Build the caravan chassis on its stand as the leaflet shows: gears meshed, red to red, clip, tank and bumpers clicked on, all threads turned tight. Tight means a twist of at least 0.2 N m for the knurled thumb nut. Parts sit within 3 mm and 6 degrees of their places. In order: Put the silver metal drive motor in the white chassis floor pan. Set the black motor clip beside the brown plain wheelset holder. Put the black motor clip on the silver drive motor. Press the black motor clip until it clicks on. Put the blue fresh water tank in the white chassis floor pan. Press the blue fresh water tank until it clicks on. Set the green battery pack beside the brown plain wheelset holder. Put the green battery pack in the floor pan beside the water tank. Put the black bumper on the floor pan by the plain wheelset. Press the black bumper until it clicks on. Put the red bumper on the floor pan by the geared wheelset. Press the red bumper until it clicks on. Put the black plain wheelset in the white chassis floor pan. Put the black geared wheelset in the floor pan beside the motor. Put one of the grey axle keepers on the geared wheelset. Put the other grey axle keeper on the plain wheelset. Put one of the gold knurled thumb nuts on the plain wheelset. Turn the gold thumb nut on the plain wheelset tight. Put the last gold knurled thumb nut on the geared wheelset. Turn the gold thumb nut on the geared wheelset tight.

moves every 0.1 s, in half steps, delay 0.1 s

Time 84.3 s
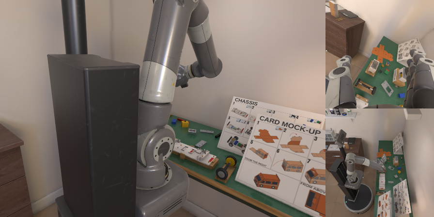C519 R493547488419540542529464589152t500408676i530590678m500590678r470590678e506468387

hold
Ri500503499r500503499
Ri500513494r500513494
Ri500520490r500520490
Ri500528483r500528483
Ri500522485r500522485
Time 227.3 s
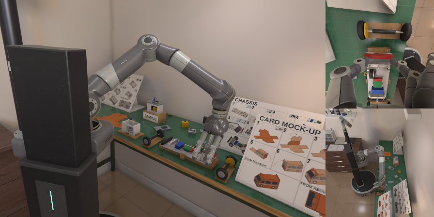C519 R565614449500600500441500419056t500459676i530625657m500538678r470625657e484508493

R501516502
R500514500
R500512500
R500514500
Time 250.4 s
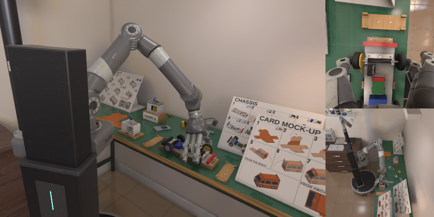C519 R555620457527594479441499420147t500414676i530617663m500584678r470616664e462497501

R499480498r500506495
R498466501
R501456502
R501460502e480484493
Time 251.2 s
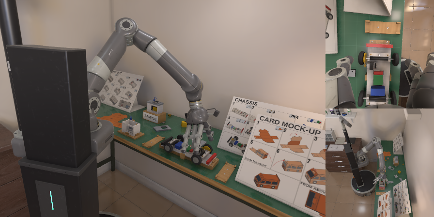C519 R555609457527594479441499419148t500413676i530624657m500584678r470625657e457492499

R500500500
hold
Rt500499500m500502500
Rt500497500m500503500
Rt500495500m500505500
Rm500504500
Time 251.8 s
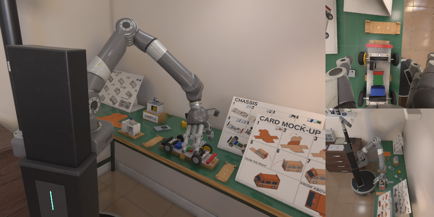C519 R555609457527594479441499420152t500410676i530624657m500588678r470625657e457492499

Rt500497500m500503500
Rt500499500
hold
hold
R500480504500494500500t500505500m500495500
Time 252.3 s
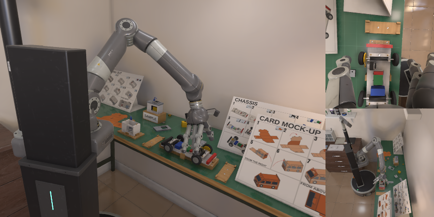C519 R555609457527594479441499420152t500407676i530624657m500591678r470625657e457492499

R502462510501488502500t500512500m500487500
R502466523501476504500t500512500m500488500
R506484532501464504500t500510500m500489500
R507494534503460503500t500508500m500489500
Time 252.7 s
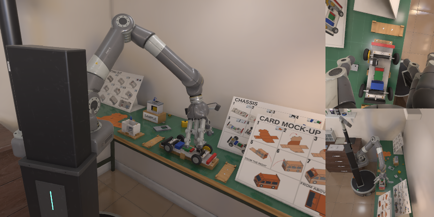C519 R556603462528595484456498410133t500420676i530624657m500577678r470625657e454487493

R507498534503458503500t500507500m500489500
R506498536501458504500t500506500m500489500
R506500536501458504500t500507499m500489500
R506500536501460502500t500507499m500489500
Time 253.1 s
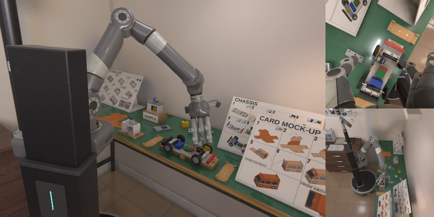C519 R557603470529596495488498401112t500428676i530624657m500563678r470625657e455483485

R507498536499460503500t500508500m500488500
R506500536497458503500t500508500m500488500
R507502536497458503500t500509500m500488497
R507504536497460503500t500509500m500488491
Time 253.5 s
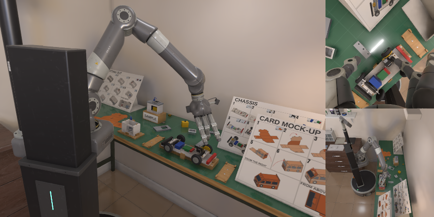C519 R559603478527596502520496402089t500436676i530624657m500548678r470625657e458482481

R506510536497460503500t500510500m500487485
R508514538497460503500t500510500m500489486
R507518536498460505500t500509500m500497493
R507522536497460508500t500511494m500497496
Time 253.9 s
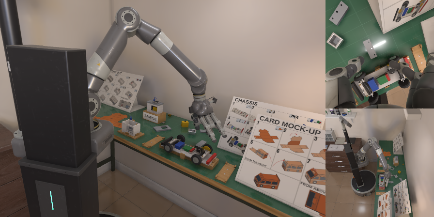C519 R561606487523597507550494413063t500447676i530624657m500534662r470625657e463484480

R507526534497460508500t500512489m500497498
R507534536498460507500t500512485
R506540532500462506500t500512486
R504542522500474504500t500508497i500498501m500493498r500498502
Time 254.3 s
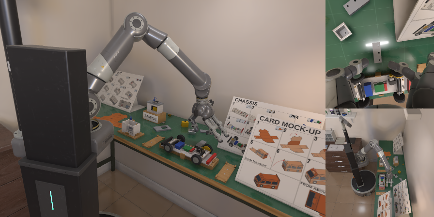C519 R562614495514598510574496433045t500463662i530624657m500531660r470625657e471489481

R502540510501490502500t500496503i500501499m500499500r500500499
R499524503502498499500t500497500i500501499m500501500r500500499
Rt500500496r500501499
Rt500503496
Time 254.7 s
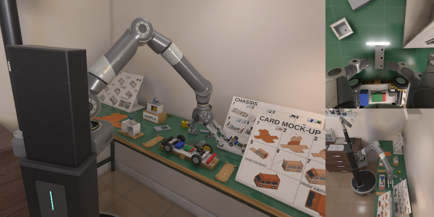C519 R562619496513598511577497437043t500464660i530624657m500530660r470624657e474491481

Rt500500499m500498500
Rt500505499i500495504m500489496r500495504
Rt500501499i500501500m500501500r500500501
Rt500505498i500499501m500497499r500499501
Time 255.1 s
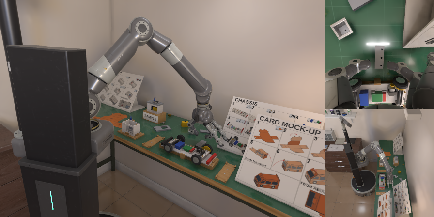C519 R562619496513598511577497437035t500467658i530622659m500525658r470622659e474491481

Rt500501500i500502498m500506502r500502498
R500504500t500500501i500501499
R502522499t500499501
R504540500t500499500
